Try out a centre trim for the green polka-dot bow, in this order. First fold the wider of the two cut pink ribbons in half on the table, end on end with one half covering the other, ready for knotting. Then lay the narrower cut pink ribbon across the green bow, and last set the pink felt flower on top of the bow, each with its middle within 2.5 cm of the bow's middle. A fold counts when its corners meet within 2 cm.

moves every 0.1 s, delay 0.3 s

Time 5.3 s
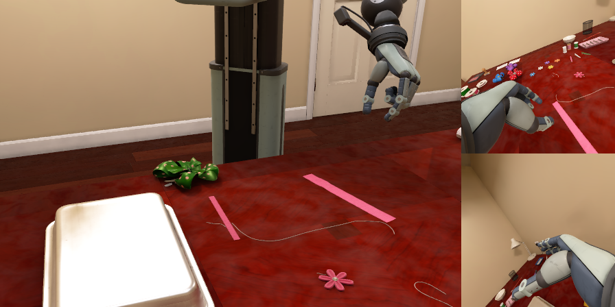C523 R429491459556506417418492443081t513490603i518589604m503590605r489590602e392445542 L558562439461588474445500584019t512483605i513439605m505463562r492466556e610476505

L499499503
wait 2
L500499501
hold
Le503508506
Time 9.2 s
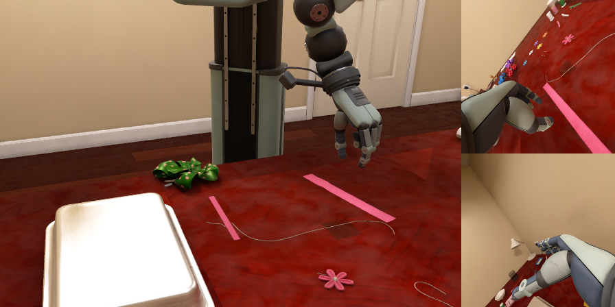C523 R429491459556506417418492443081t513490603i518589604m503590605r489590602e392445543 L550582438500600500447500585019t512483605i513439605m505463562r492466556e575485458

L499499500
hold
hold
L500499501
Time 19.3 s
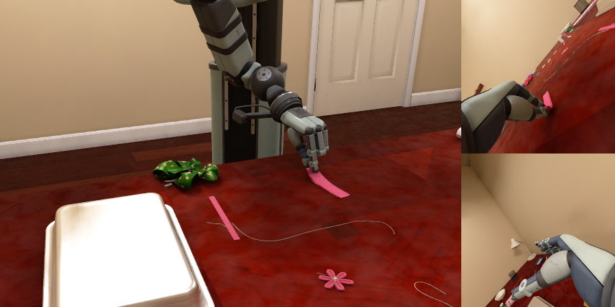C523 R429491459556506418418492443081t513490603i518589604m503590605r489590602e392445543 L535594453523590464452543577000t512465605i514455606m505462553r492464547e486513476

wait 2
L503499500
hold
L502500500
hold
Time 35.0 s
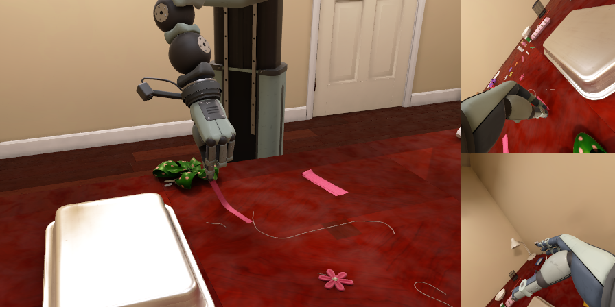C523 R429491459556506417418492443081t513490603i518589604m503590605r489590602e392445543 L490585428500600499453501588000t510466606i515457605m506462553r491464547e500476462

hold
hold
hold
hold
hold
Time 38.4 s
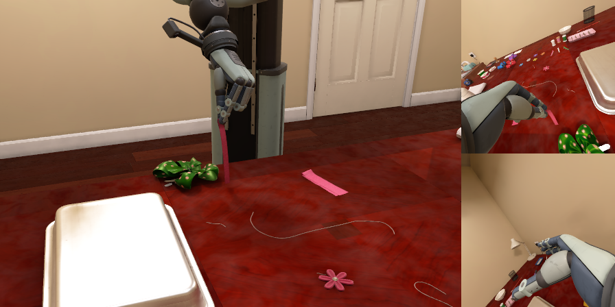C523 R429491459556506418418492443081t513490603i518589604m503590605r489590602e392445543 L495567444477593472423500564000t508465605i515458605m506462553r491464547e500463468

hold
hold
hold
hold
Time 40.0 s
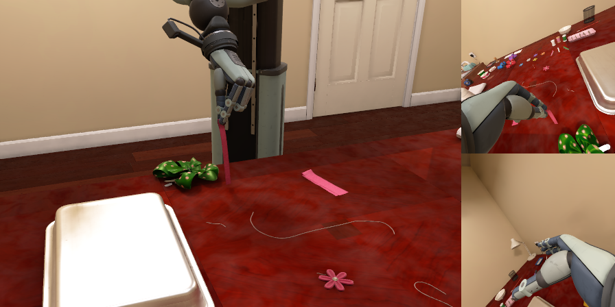C523 R429491459556506418418492443081t513490603i518589604m503590605r489590602e392445543 L495567444477593472423500564000t508465605i515458605m506462553r491464547e498465468

L479513511
L479512511
L480512511
L482512510
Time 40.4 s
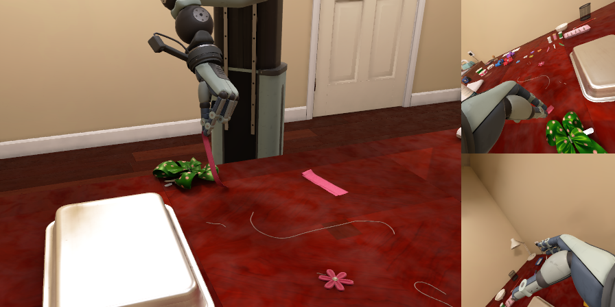C523 R429491459556506417418492444081t513490603i518589604m503590605r489590602e392445543 L485576449477593472423500564000t508465605i515458605m506462553r491464547e490473472

L486512508e495518500
L489512506e499519496
L492512504e498517498
L493511505
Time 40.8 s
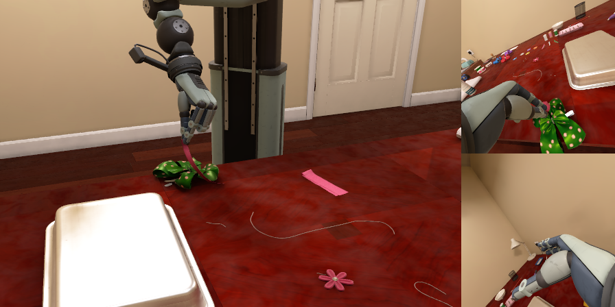C523 R429491459556506417418492443081t513490603i518589604m503590605r489590602e392445543 L476581453477593472423500564000t508465605i515458605m506462553r491464547e485480475

L493510505
L494509504
L496506503
hold
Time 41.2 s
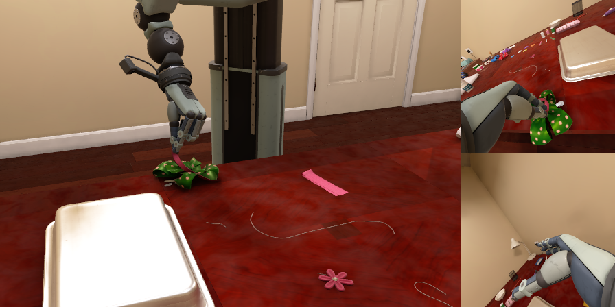C523 R429491459556506417418492443081t513490603i518589604m503590605r489590602e392445543 L473586455477593472423500564000t508465605i515458605m506462553r491464547e483486475

hold
hold
Lt506478492
Lt506485495i502512495m500500501r500500501
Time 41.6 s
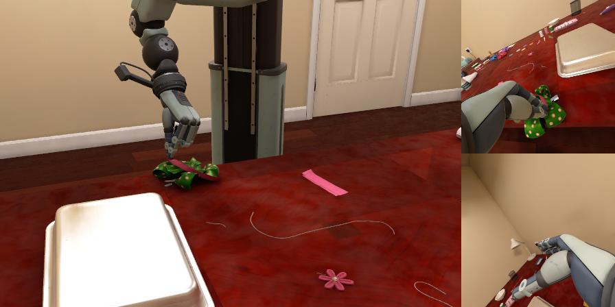C523 R429491459556506417418492443081t513490603i518589604m503590605r489590602e392445543 L471588456477593472423500564000t508465605i515458605m506462553r491464547e482488476

Lt505500498i499498499m500501505r500502505
Lt505509499i498489500m500500506r500502507
Lt505511499i498486500m500500505r500500505
Lt504511499i498487500r500500504
Lt501505500i499495500m500500502
hold
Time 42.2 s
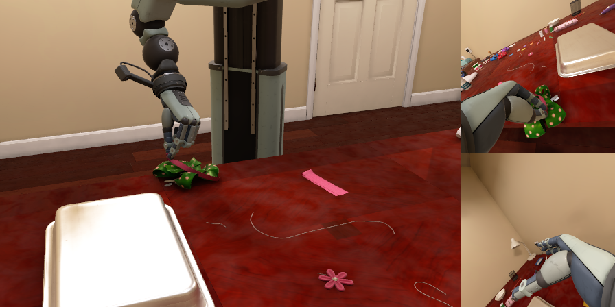C523 R429491459556506417418492443081t513490603i518589604m503590605r489590602e392445543 L471588456477593472423500564000t511469604i514453605m506463558r492466553e482488476

L502498500m500500502
L502493499
L503488499
L504484498m500501501
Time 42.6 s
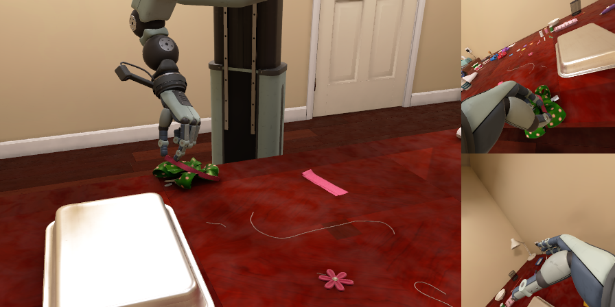C523 R429491459556506417418492443081t513490603i518589604m503590605r489590602e392445543 L471588456477593472423500564011t513477604i512445605m506463560r492466555e482488476

L505481496
L505479494
L506480494
L505488496
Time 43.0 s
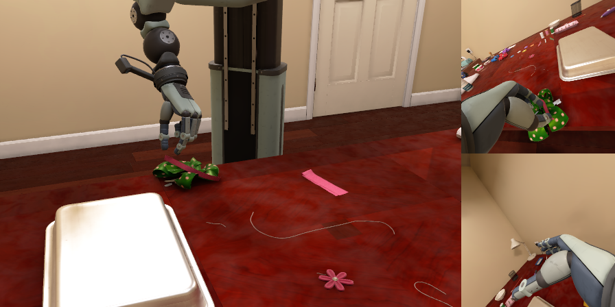C523 R429491459556506418418492443081t513490603i518589604m503590605r489590602e392445543 L472583455477593472423500564010t513477604i513445605m506463562r492466555e484482475

hold
hold
hold
L501499501i500499501
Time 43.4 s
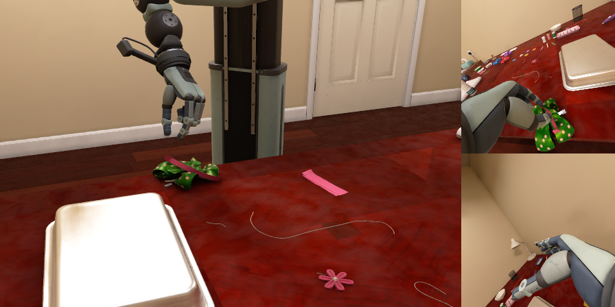C523 R429491459556506418418492443081t513490603i518589604m503590605r489590602e392445543 L474576452477593472423500564010t513477604i513445605m506464562r492466555e487477474

Lt499508502i499490502
Lt499520502i499478502
Lt500529499i500471498
Lt500526497i501477496
hold
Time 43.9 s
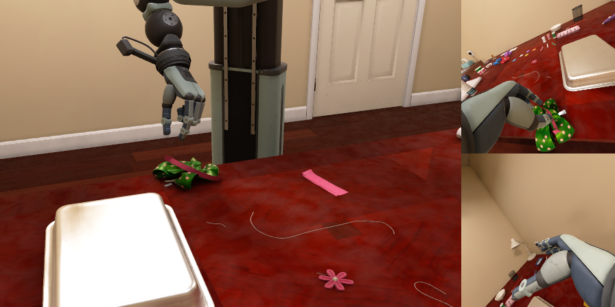C523 R429491459556506417418492443081t513490603i518589604m503590605r489590602e392445543 L474576453477593472423500564030t512489607i511429608m506464562r492466555e487476474

Lt500508498
hold
hold
hold
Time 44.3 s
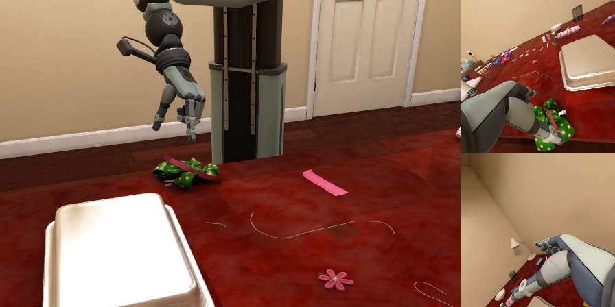C523 R429491459556506418418492443081t513490603i518589604m503590605r489590602e392445543 L474576452477593472423500564058t512510603i513415605m506464562r492466555e487476474

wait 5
L515501485498501501500t500492501i500503500
L529502470495501501500t500489498i500506497
L535502464493501500500t500487493i500509492
L535502464493502500500t500489488i500508489
L534502465493502500500t500490489i500507488
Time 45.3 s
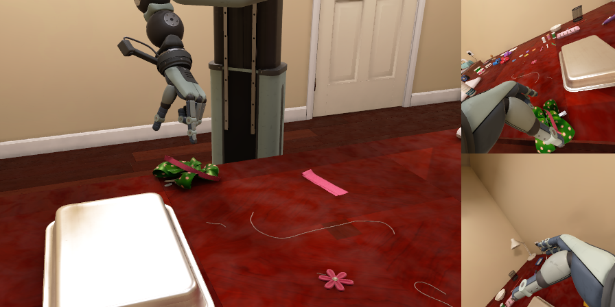C523 R429491459556506417418492443081t513490603i518589604m503590605r489590602e392445543 L478576448476592470424501565053t513506604i513418606m506464562r492466555e490476470

L533502465493501500500t500496494i500503494
L533503465494501500500t500496497i500504496
L533503465495502500500t500499500i500502500
L533503465500502498500t500495500i500505500m500500498r500500498
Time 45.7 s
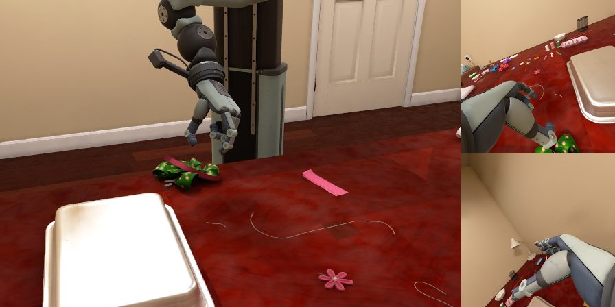C523 R429491459556506418418492443081t513490603i518589604m503590605r489590602e392445543 L492578432475589462425508566032t513491593i513429594m506464562r492466555e498478463

L532504464506501495500t500499499i500501499m499500500r500501500
L532504464509501494500t500499500i500502499r500501500
L531504465510502494500t500501499i500499499m500500501r500500501
L531504465509502494500
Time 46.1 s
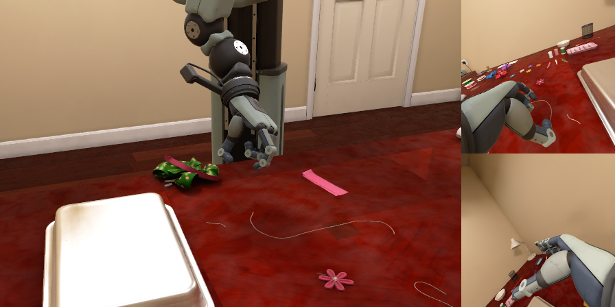C523 R429491459556506418418492443081t513490603i518589604m503590605r489590602e392445543 L508580414478590462427511568027t513488591i513434592m505464561r492466554e510477457

L530505465509502494500
L530505466509502494500
L530505466509502494500
L531505465509501495500
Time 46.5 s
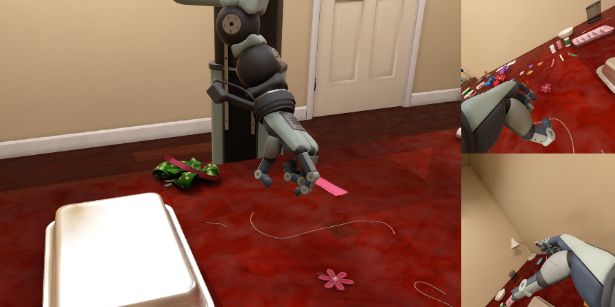C523 R429491459556506418418492443081t513490603i518589604m503590605r489590602e392445543 L520582400484595473429508570028t513489591i513433591m505464562r492466555e521477453

L528504468509501495500
L517502481
L506500495501501499500
hold
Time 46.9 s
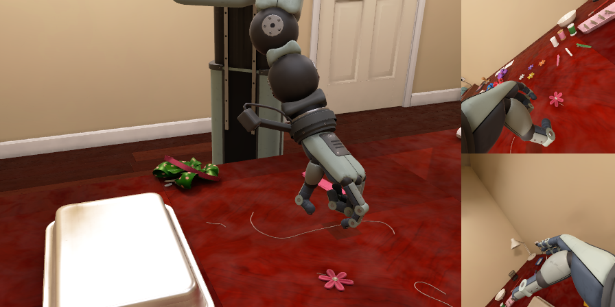C523 R429491459556506418418492443081t513490603i518589604m503590605r489590602e392445543 L535586384493599490431503573028t513489591i513433591m505464562r492466555e527484450

hold
hold
hold
hold
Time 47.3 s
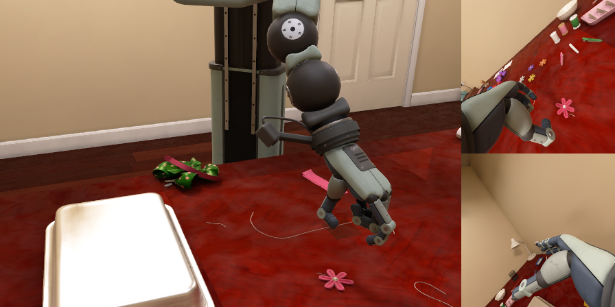C523 R429491459556506418418492443081t513490603i518589604m503590605r489590602e392445543 L537586382494599491432502573028t513489591i513433591m505464562r492466555e528485450

L499499501
hold
hold
hold
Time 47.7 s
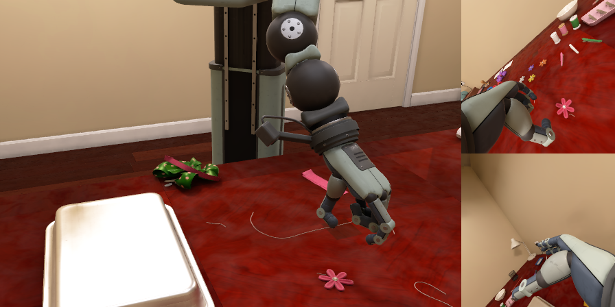C523 R429491459556506418418492443081t513490603i518589604m503590605r489590602e392445543 L537586382494599491432503573028t513489591i513433591m505464562r492466555e528485450

L499502500500507500500
L498504499500514499500
L498505499500517499500
L497505499500518500500
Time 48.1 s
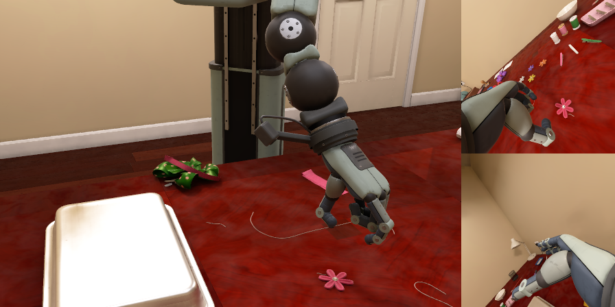C523 R429491459556506418418492443081t513490603i518589604m503590605r489590602e392445543 L536587382493599491438503578028t513489591i513433591m505464562r492466555e528485450

L497505498500518500500
L498505498500518500500
L498505498500517500500
L497505499500517500500
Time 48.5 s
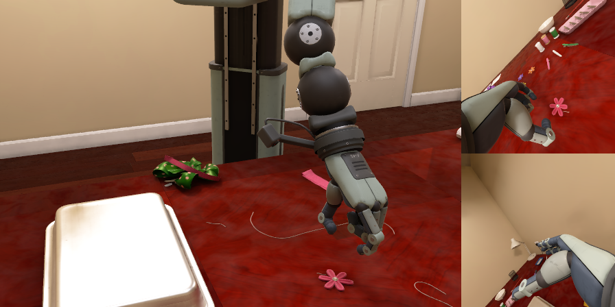C523 R429491459556506418418492443081t513490603i518589604m503590605r489590602e392445543 L535589381492599493461503592028t513489591i513433591m505464562r492466555e531485450

L497505499500518500500
L497505499500518500500
L497505499500517501500
L497506499500517501500
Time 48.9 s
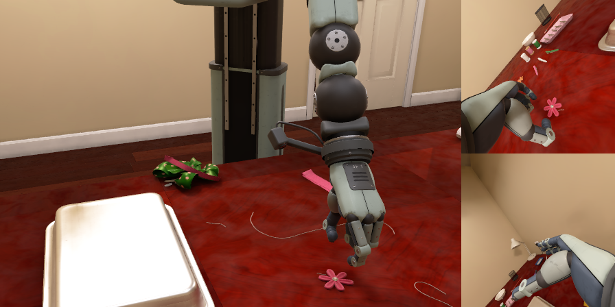C523 R429491459556506418418492443081t513490603i518589604m503590605r489590602e392445543 L533592380490599496487502599028t513489591i513433591m505464562r492466555e534488449

L497505498499517500500
L497505498500517500500
L497506499500516500500
L498506500500515500500
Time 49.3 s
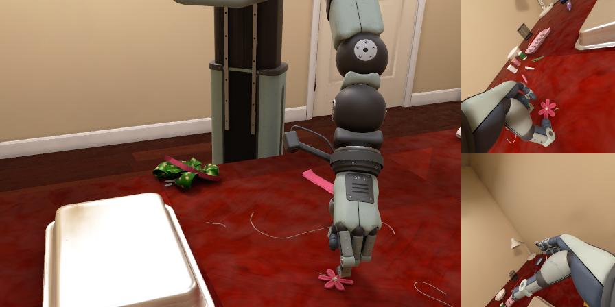C523 R429491459556506418418492443081t513490603i518589604m503590605r489590602e392445543 L532595379489599498509503600028t513489590i513433591m505464562r492466555e538493449

L499507501500509500500
L499507501
L498507501
L499507501
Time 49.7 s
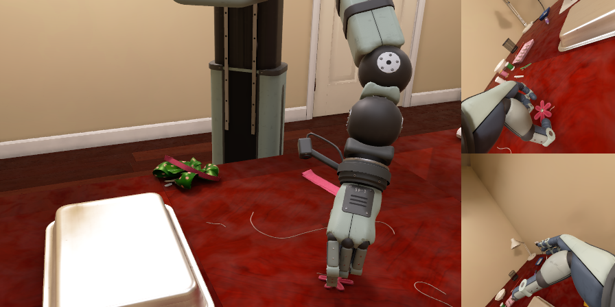C523 R429491459556506418418492443081t513490603i518589604m503590605r489590602e392445543 L531598378489599501529502596028t513489591i513433591m505464562r492466555e541501449

L500504501
hold
hold
Lt500499500i500502500
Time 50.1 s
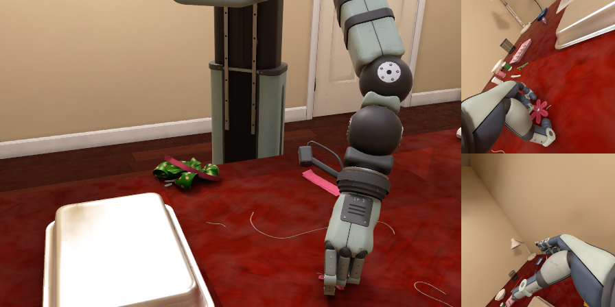C523 R429491459556506417418492443081t513490603i518589604m503590605r489590602e392445543 L531600378489599501529503596028t513488590i513433591m505464562r492466555e542504450

Lt501496500i501505500
hold
Lt500496500i500505500
L500503501t500496500i500505500
Li500505500
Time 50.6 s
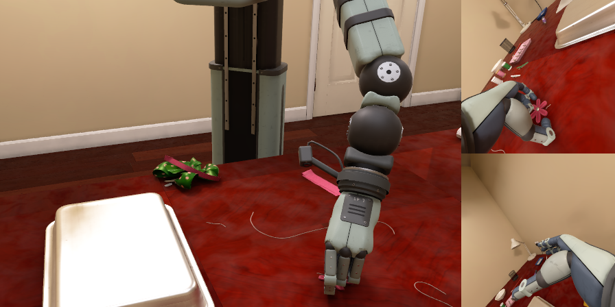C523 R429491459556506418418492443081t513490603i518589604m503590605r489590602e392445543 L531600378489599501529502596025t513487590i513436591m505464562r492466555e542504450

Lt500500501i500501500
Lt500499500i501502499m500500499r500500499
L500502501t500497500i501504499m500500497r500500497
L500498501
L501493502t500497500m500500497
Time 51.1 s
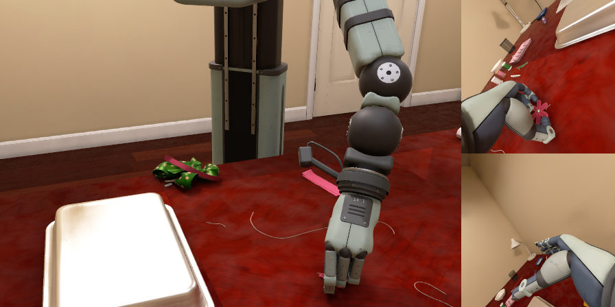C523 R429491459556506417418492443081t513490603i518589604m503590605r489590602e392445543 L531600378489599501529502596022t514486590i514439592m505464562r492466555e542504450

L501489501t500497500i500505499m500500497r500500498
L500485501t500498499i500504499r500500498
L499482502m500500498
L500482502r500499499
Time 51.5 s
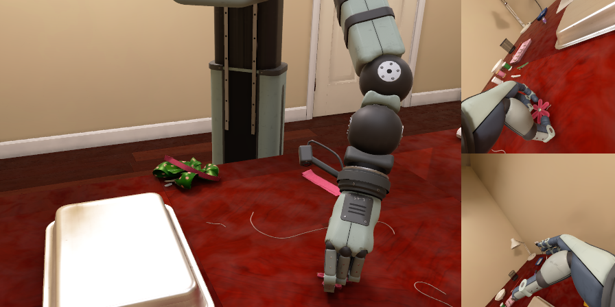C523 R429491459556506418418492443081t513490603i518589604m503590605r489590602e392445543 L531599378489599501529502596020t514484591i514440592m505464559r492466552e541501449

L500489502
L500496501
hold
hold
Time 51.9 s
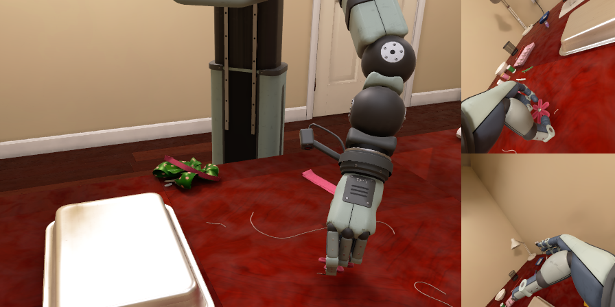C523 R429491459556506418418492443081t513490603i518589604m503590605r489590602e392445543 L531592378489599501529503596020t514484591i514440592m505463556r492465550e541495449

L489498518493499503500
L478496535487499505500
L472493543484498505500
L470494546483498505500
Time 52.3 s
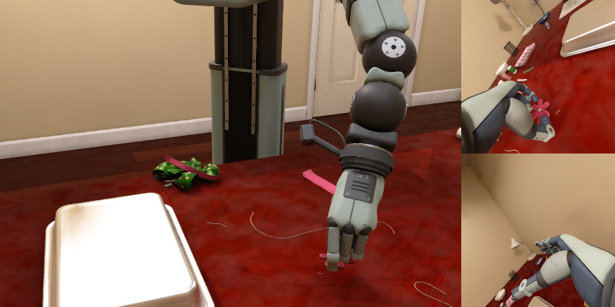C523 R430491459556506418418492443081t513490603i518589604m503590605r489590602e392445543 L529592380487599497529507596020t514484591i514440592m505463556r492465550e540492449

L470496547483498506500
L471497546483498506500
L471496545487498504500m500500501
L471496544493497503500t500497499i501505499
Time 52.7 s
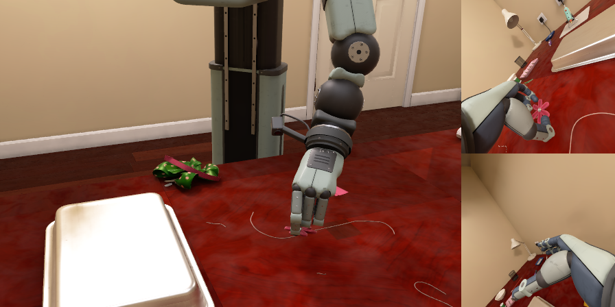C523 R429491459556506417418492444081t513490603i518589604m503590605r489590602e392445543 L516589399480594472525532591020t514484591i514440592m505463556r492465550e533486449

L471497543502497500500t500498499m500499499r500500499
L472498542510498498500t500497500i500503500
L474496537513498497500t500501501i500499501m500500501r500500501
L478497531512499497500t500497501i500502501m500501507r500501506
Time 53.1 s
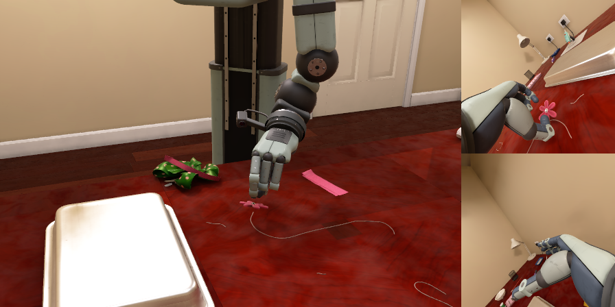C523 R429491459556506418418492443081t513490603i518589604m503590605r489590602e392445543 L503588418479590462520542589016t514482590i515444591m505463557r492465550e528487450

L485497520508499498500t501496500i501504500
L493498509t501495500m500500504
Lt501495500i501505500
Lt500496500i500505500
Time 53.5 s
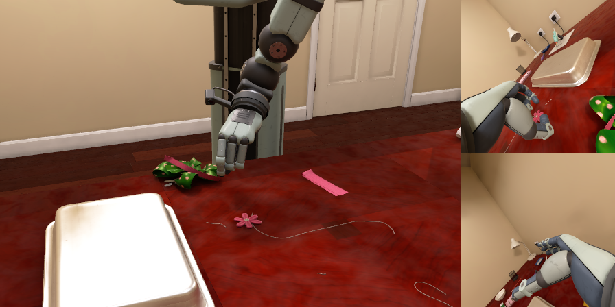C523 R430491459556506418418492443081t513490603i518589604m503590605r489590602e392445543 L493587431483596476520527594012t514480591i515446592m505464561r492466554e547490449

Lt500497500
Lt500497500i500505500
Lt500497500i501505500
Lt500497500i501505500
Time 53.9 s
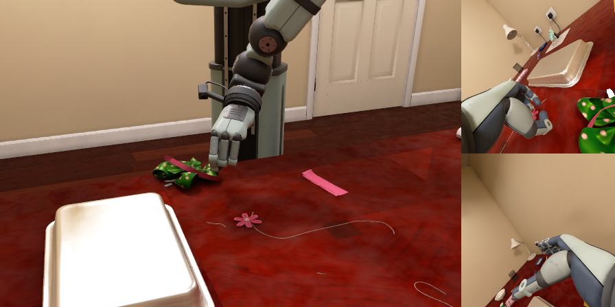C523 R429491459556506418418492443081t513490603i518589604m503590605r489590602e392445543 L493586432483596477520526595004t515474591i515452592m505464562r492466556e548491449

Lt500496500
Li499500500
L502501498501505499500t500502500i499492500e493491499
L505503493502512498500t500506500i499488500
